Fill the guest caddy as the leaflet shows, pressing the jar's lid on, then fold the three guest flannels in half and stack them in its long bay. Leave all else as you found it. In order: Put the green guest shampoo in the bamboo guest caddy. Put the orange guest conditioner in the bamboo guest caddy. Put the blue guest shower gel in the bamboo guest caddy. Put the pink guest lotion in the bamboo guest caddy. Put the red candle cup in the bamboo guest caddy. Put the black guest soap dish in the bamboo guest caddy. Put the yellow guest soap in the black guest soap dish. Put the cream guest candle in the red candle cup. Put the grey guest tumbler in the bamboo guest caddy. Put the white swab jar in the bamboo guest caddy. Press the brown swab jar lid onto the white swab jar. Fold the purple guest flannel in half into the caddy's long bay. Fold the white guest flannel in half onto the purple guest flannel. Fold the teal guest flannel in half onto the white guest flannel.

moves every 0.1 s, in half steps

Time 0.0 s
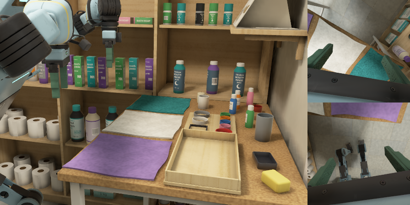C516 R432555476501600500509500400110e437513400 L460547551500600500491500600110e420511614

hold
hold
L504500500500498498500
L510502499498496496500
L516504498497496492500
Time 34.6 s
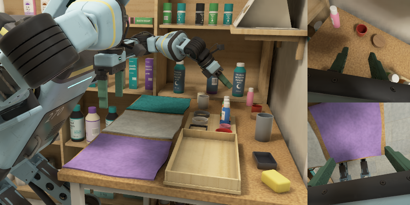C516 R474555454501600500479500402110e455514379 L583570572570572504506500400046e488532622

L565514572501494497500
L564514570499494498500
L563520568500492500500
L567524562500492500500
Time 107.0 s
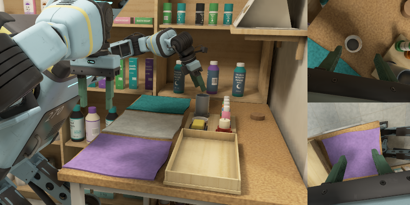C516 R466555439500600500403500522056e443521368 L554577579541591509521500402072e479534630

L533572529
L525558517
L519542509
L511528506
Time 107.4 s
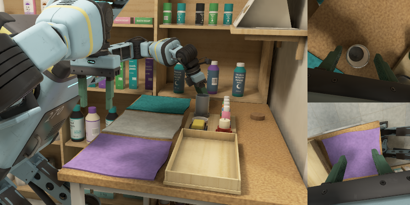C516 R466554439500600500403500522056e443521368 L559589583541591509521500402072e480538630

L505512502
hold
L500500500
hold
L500500500500500500495
hold
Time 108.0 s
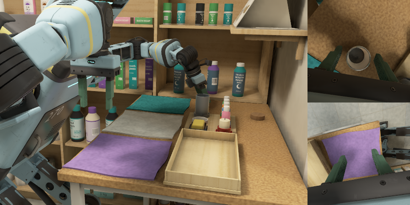C516 R466554439500600500403500522056e443521368 L560590583542590509521500402072e480539630

hold
L500500500500500500495
hold
L500500500500500500495
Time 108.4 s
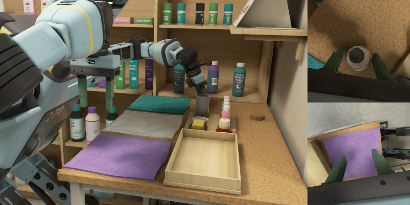C516 R466554439500600500403500522056e443521368 L560590583542590509521500402062e480539630

hold
L500500500500500500495
hold
L500500500500500500495
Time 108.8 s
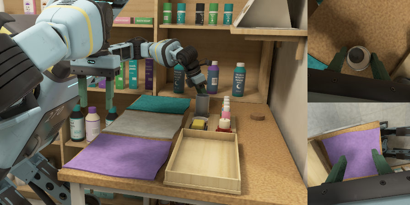C516 R466554439500600500403500522056e443521368 L560590583542590509521500402052e480539630

hold
L500500500500500500495
hold
L500500500500500500495
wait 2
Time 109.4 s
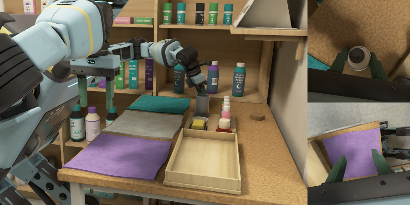C516 R466554439500600500403500522056e443521368 L560590583542590510521501402046e480539630

L498486496
L499466494
L498442490
L496424486
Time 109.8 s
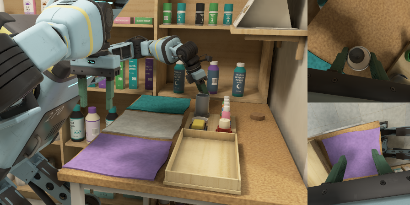C516 R466554439500600500403500522056e443521368 L560583582542590509521500402046e480537629

L493418475500502500500e511468486
L494418461498506501500e514462483
L490432443498512501500
L488446429500516500500
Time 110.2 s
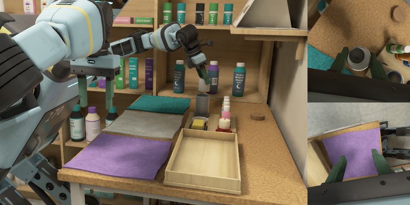C516 R466554439500600500403500522056e443521368 L558566573542591506517499401046e483530626

L483460418501518502500
L482470412500520500500
L481484408500520500500
L481496408498520501500e530478460
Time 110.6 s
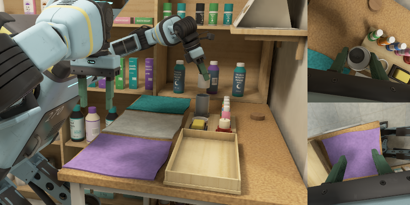C516 R466554439500600500403500522056e443521368 L554560555542591501502500400046e490525618

L480498406498520501500e529478458
L481498408500522500500e531482456
L479506409500522500500e531488456
L481518414500522500500e529492456
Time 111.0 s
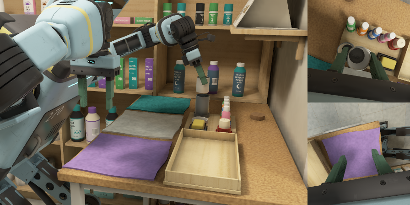C516 R466554439500600500403500522056e443521368 L550560535542591494487500401046e497521608

L489548441500516500500
L495574469500510500500
L498576490
L499564498
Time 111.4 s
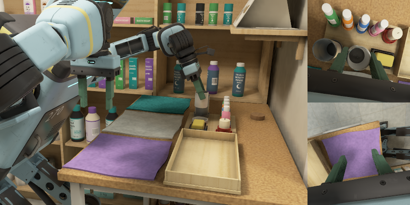C516 R466554439500600500403500522056e443521368 L549573526541591491478500402046e501526604

L500544500
L500528500
L500514500
hold
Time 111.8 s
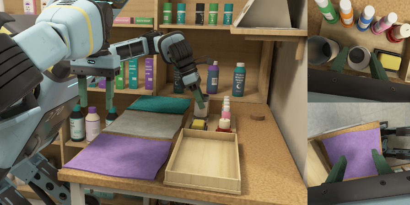C516 R466554439500600500403500522056e443521368 L549580526541591491478500402046e502529604

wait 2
L500500500
L500506500
L500510500500502500500
L500510500
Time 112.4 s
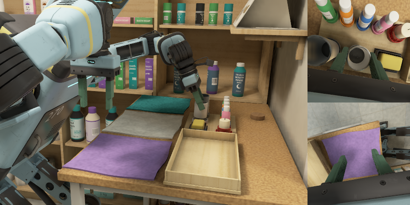C516 R466554439500600500403500522056e443521368 L549581526541591491478500402046e502530605

L500510500
L500510500
L500510500
L500510500
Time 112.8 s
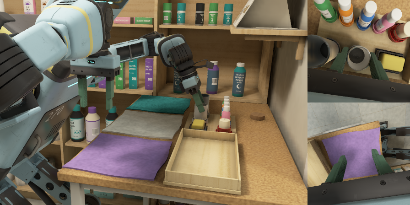C516 R466554439500600500403500522056e443521368 L549583526541591490478500403046e502531605

L500510500
L500510500e499500503
L500510500e499500503
L500510500
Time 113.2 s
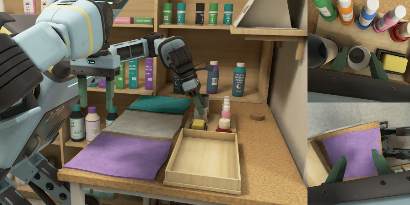C516 R466554439500600500403500522056e443521368 L549585526541591490478500403046e502531605

L500510500
L500510500
L500510500
L500500500
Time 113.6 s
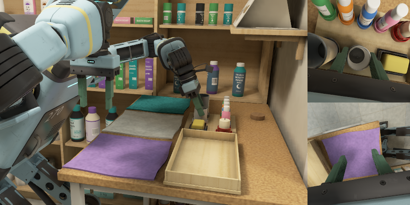C516 R466554439500600500403500522056e443521368 L549587526542590491478500403046e502532605

hold
hold
hold
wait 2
L500500500500500500510
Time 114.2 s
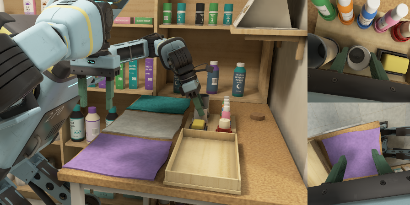C516 R466554439500600500403500522056e443521368 L549586526541591490478500403046e502532605

L500500500500500500508
hold
hold
hold
hold
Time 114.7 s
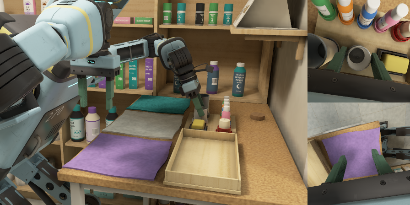C516 R466554439500600500403500522056e443521368 L549586526541591490478500403054e502532605

L498484501
L496464502
L496436502
L503424507499500498505
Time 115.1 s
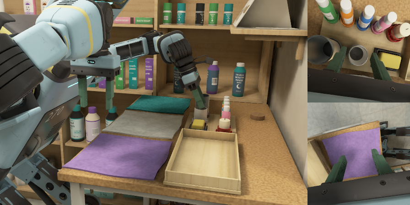C516 R466554439500600500403500522056e443521368 L548577527541590490477500403054e502529605

L530434524496504491500
L560458541494508483507e477498532
L578480553495510478500e474510540
L586492556494510476506
